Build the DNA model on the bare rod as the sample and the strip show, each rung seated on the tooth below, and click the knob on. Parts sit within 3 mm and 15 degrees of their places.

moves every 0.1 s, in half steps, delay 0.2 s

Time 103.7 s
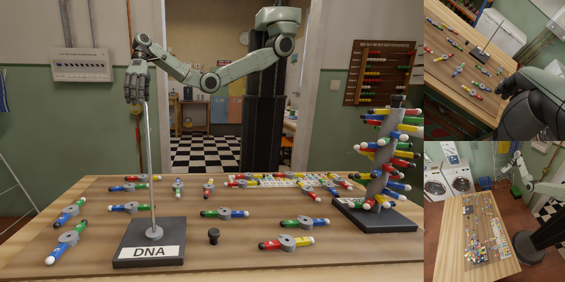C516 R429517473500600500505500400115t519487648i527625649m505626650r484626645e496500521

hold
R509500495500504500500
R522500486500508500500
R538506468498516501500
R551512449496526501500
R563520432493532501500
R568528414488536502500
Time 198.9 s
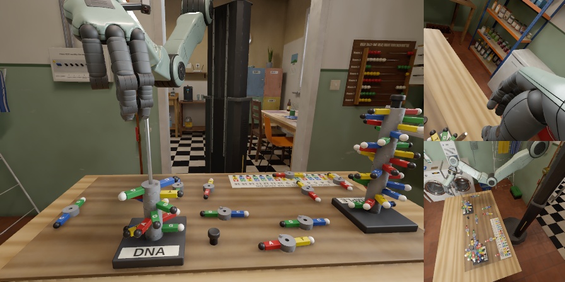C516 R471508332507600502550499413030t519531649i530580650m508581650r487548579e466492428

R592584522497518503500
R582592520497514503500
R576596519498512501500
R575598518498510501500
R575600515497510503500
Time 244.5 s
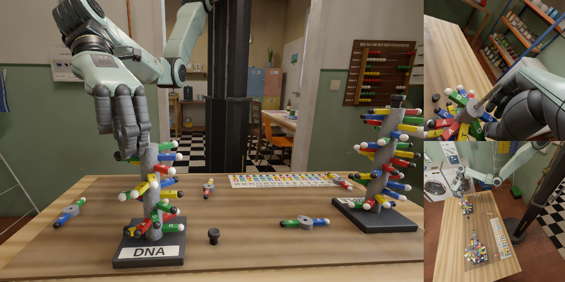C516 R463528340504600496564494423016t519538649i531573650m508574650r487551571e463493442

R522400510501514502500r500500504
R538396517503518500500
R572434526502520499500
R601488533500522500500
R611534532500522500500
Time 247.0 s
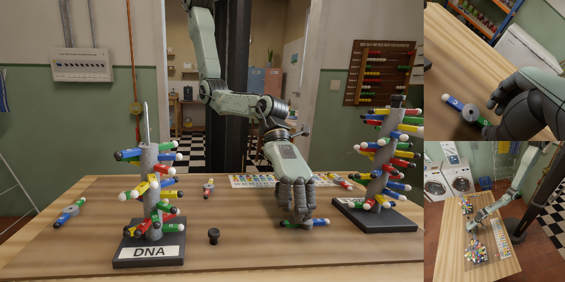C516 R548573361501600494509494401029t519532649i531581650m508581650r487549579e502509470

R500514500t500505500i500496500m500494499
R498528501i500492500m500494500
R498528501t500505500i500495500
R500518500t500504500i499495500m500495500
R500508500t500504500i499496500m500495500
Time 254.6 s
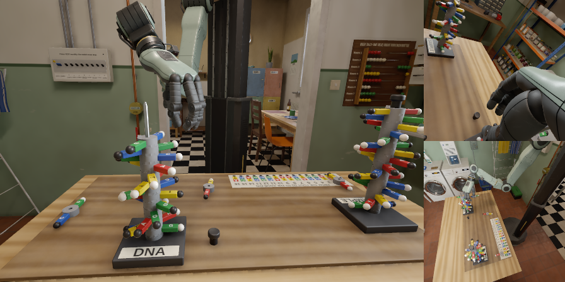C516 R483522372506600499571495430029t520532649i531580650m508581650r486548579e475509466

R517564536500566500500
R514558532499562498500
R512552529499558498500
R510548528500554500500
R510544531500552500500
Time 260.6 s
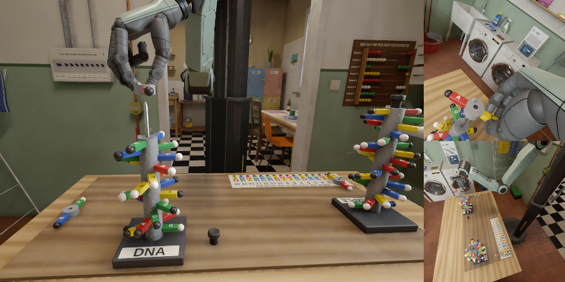C516 R467501355499599489408495461008t519543648i530571649m508571649r486552567e488498446

R497522500t501514496
R500524500
R500526500
R498526501
R498528501t501512496m499494498
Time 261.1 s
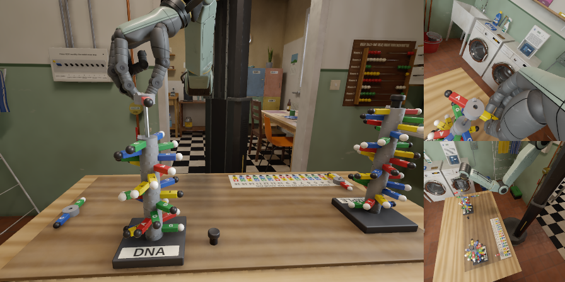C516 R466505355499599489408495461009t520543648i530571650m509571649r486552567e488500448

R500532500i500494498
R500538500t501511496m499495498
R500540500t501510497
R500536500497502500500i499495498
R501532502t501511497
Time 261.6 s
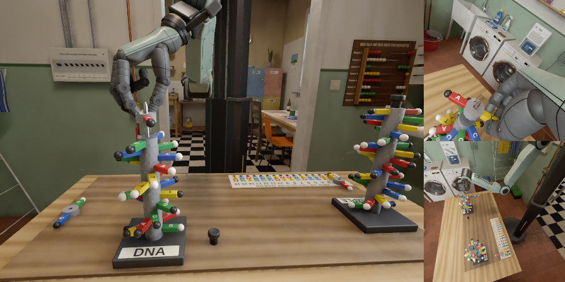C516 R466513355499599489408495461009t519543648i531571650m508571649r486552567e488502452

R501518502500500500500
R500504500t501513496i499494498m500494497
Rt502515495i499493498m500493497
Rt502514495
Rt501510497i499495499m500495498
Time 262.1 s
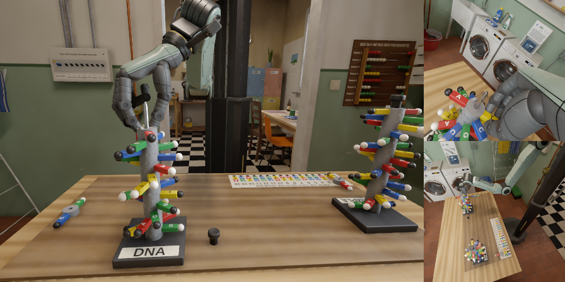C516 R466521355499599488408495462009t519542648i531571649m508571649r486552567e488504455

Rt500503499i500498499m500498499
R500500500t500499500i500501500m499500500
Rm500501500
Rt500499500i500501500m500501500
R500498500i500501500m500501500
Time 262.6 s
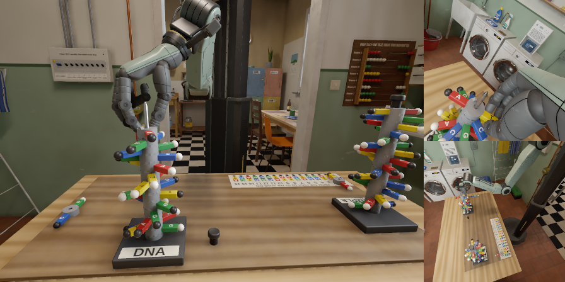C516 R466521355499599488408495462011t519541648i531571649m508571649r486552567e488504455

R500496500t500497500i500503500m500503500
R500484500t500492500i500507500m500507500r500498503
R497472503t500492500i500508500m500507500r500497507
R481474524501504502500i500505500m500505500r500497508
R462488548503508500500r500498508
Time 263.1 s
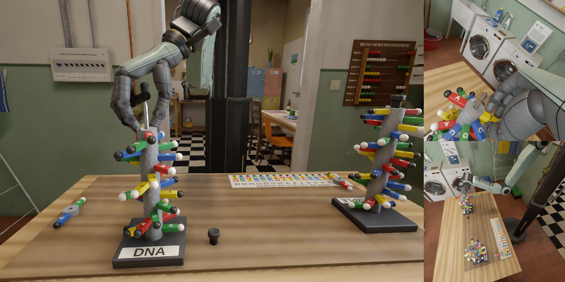C516 R466519355499599488408495462018t519538648i531575649m508575649r486552568e488504454

R442520562503510500500
R429552568504512502500m500501500r500500503
R422572560504514502500r500500502
R421580546504514502500
R419586531504516502500
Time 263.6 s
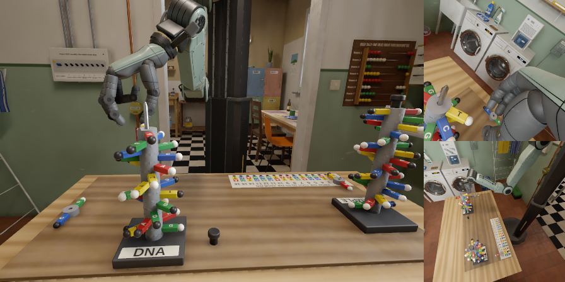C516 R456520366498599490406495467029t519532648i531580649m508580650r487548578e484508462

R418588524504516502500
R417590520504514502500
R418590517504514502500
R419588513504514502500
R422588510503514503500
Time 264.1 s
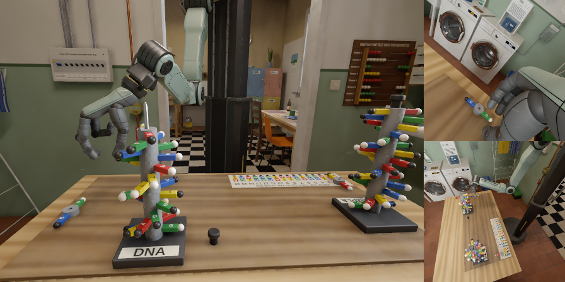C516 R431545377496600495402496482029t519532648i531580649m508581650r487548580e478511472

R432582510503514503500
R445570507503510503500
R464550504501506502500
R481534503500504500500
R494518500
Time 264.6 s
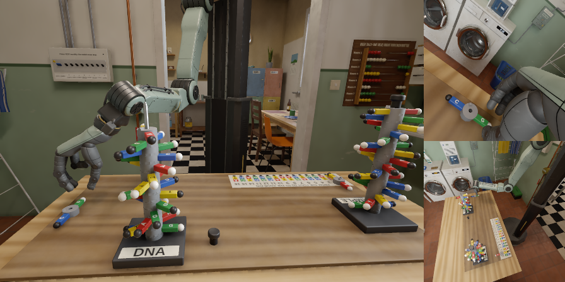C516 R412569381495600500400495494029t519532648i531580649m508581650r487548580e472510469

R499504498500502503500
hold
R502500499500500500500
R500504500m500499500
R500516500t500504500i500496500m500495500
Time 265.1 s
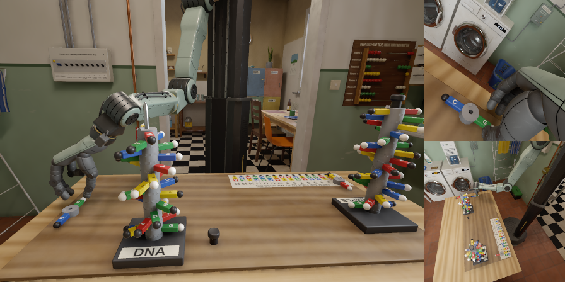C516 R409573381495600500400495496029t519532648i531580649m508581650r487548580e471509467

R500528500t500507500i500493500m500492500
R502526499m500497500
R500518500t501510498i499496499m500495498r500500499
R500510500t500498500i500500501m500499500r500501500
Rt500500501i500498501m500496501r500500501
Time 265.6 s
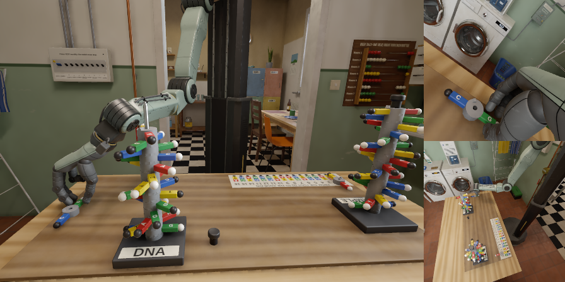C516 R409578381495600500400495496018t519538648i531574650m508575650r487548580e471509466

Rt500495501r500500501
Rt501510498i499494498m500495498r500500499
Rt503530489i497484494m499486493r500500496
Rt505543479i496478490m498480489
R500498500t505537482i497481492m498482491r500500496
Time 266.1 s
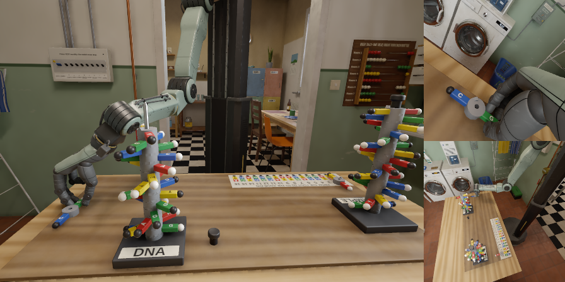C516 R409579381495600500400495496013t520539648i531572650m508571650r487548580e471509466

R500484500t505534485m499483492r500500497
R502466499t505531487i498482493m502485493r500500497
R506444492500496500500t504527489i498485495m502486494r500500497
R514424483500490500500t503522492i498488496m501490496r500501497
R527408470500482500500t502517494i499491497m499492497r500501497
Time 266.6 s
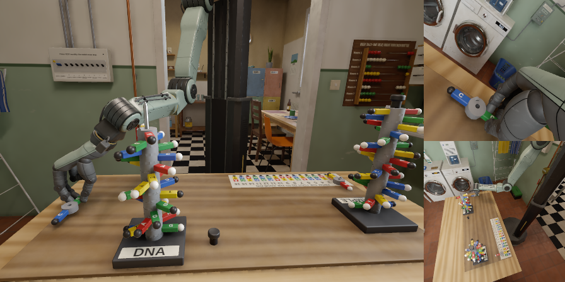C516 R409576381495600500400495496007t519543648i530570649m507570649r487549574e471509467

R538400458500478500500t501512496i499493497m499494497r500501497
R543398451500476500500t500508497i499495498m499496498r500501497
R546398449502474499500t500507498i499496498m499497498
R547400450502474499500t501510497i499494498m499495498r500501498
R550402448500472500500t502517494i499491497m500492496r500501499
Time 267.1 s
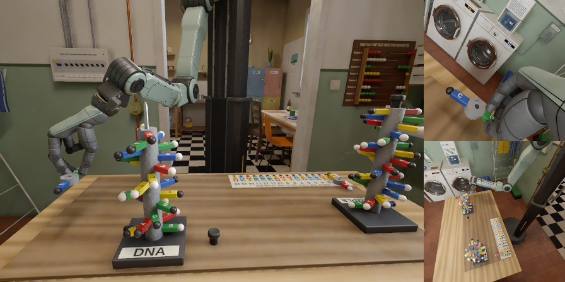C516 R416553373495600499402494482009t520542648i531570650m508570649r487550570e473508465

R553404451500472500500t503524491i498488496m500489495
R557404452500470497500t503525491i498488496m499488495
R562408456500468497500
R569412461500466500500
R579420470500462500500t502522492m500490495
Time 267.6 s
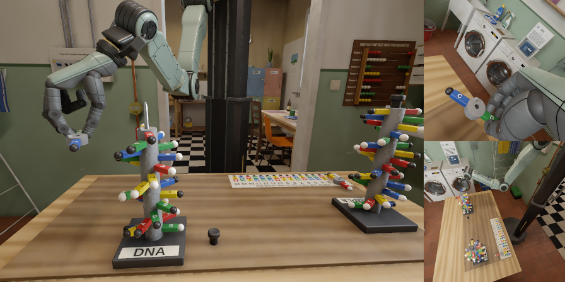C516 R432523358495600498412495454008t520543648i530570649m508570649r487551567e475503454

R585430480499460498500t502519493i499489496m500491496r500501500
R582446491499462498500t502517494i499490496m500492496
R574466501502464499500t501515495i499492497m499492497
R551488504502470499500t501514495m499493497
R529502504499480498500i498493498
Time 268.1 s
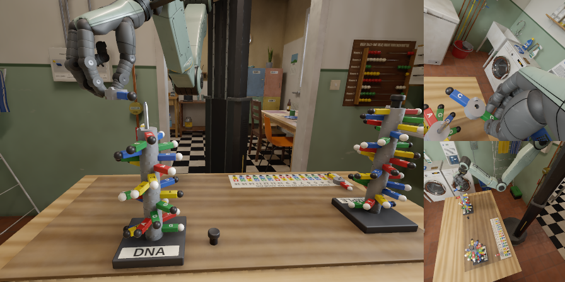C516 R454502351496600496434494425008t520543648i531570649m508570649r486552567e479499447

R513506503500490497500m500493497
R501502502t502516495i499492498m500492497
Rt502517494i499491497m500492496
hold
R500502500t501515495i498492497m499492497
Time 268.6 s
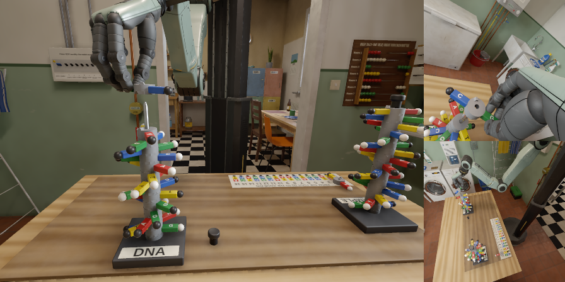C516 R462501351497600496447495415009t519542648i530570650m508570649r486552567e480500448

R500510500
R500518500
R500522500
R500524500
R500526500
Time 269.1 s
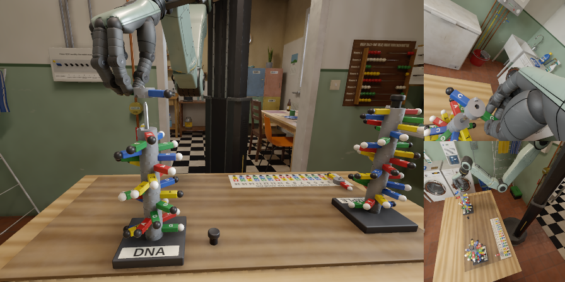C516 R462503351497600496447495415008t519542648i530570650m508570650r486552567e480500449

R498528501
R498532501
R500536500498498501500
R500536500
R500530500
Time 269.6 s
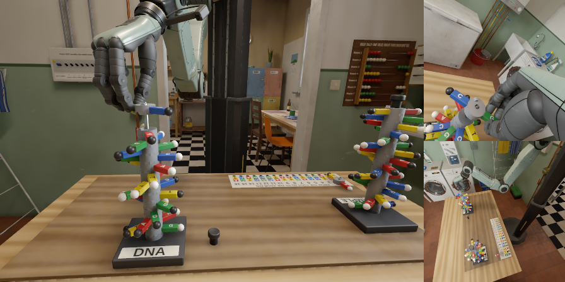C516 R462511351497600496447495415008t519542648i530570650m508570650r486552567e481503453

R500516500t502514496i499493498m500493497
hold
R500502500
Rt501514496m500494497
Rt501510497i500495498m500495498
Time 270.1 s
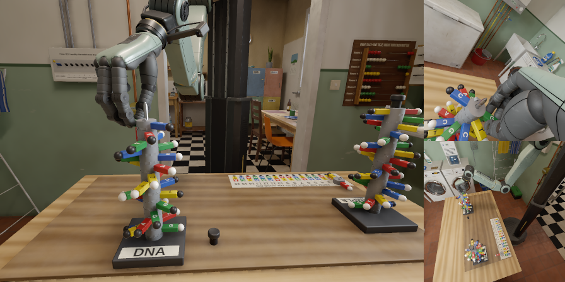C516 R462517351497600495448494415009t519542648i530570650m508570650r486552567e481505456

R500500500t500503499i500498499m500498499
Rt500499500i500501500m499500500
Rm500501500
R500498500i500501500m500501500
Rt500499500i500501500m500501500
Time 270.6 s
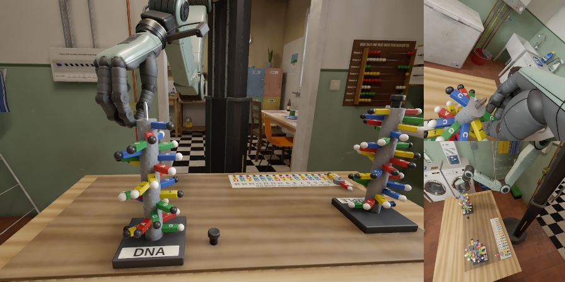C516 R462517351497600495448495415011t519541648i531571650m508571650r486552567e481505456

R500496500t500497500i500503500m500503500
R500484500t500492500i500507500m500508500r500498503
R503468503500496500500t500492500i500508500m500508500r500497507
R515452518500488500500r500497508
R535444536500476500500r500498508
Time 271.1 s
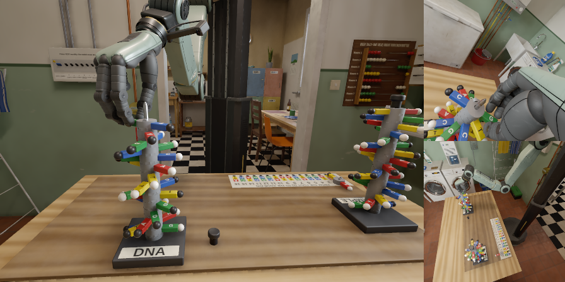C516 R462515351497600495448494415018t519537648i530574650m508575650r487552568e481504455

R560454556502464499500
R580472571502456499500r500500503
R592492572502454499500r500500502
R598510569502454499500
R601524561502454499500
